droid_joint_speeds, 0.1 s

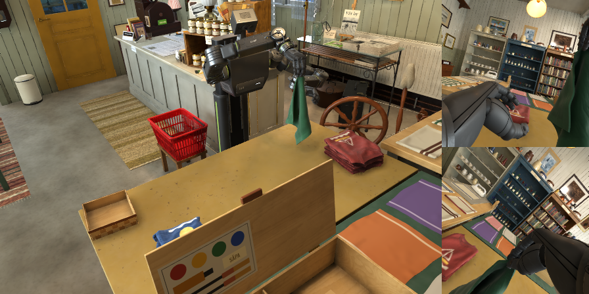R joints 125 25 -95 87 70 -76 67, 611 -57 387, 34 -1 -94, 94 -1 34, 0, tips 13 34 105, 18 43 106, 4 42 105, -11 39 102, -23 39 92. L joints 45 52 -58 138 -9 -64 129, 513 90 186, 62 -68 -40, -79 -50 -36, 35, tips 13 -16 104, 18 -63 105, 4 -63 105, -10 -64 102, -23 -66 91. Torso joints 627. Base. Camera 1662 -1037 888, -76 40 -52, 50 86 -8

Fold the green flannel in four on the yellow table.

[0.14, -0.19, -0.26, -0.18, 0.04, -0.08, 0.23, 1.00, 0.000, 0.000, 0.000, 0.000, 0.000, 0.000, 0.000, 0.000, 0.000, 0.000, 0.000, 0.000, 0.000, 0.000, 0.000, -0.09, -0.36, -0.01, -0.14, -0.29, -0.32, 0.18, 0.57, 0.000, 0.000, 0.000, 0.000, 0.000, 0.000, 0.000, 0.000, 0.000, 0.000, 0.000, 0.000, 0.000, 0.000, 0.000, 0.005, 0.000, 0.000, 0.00]
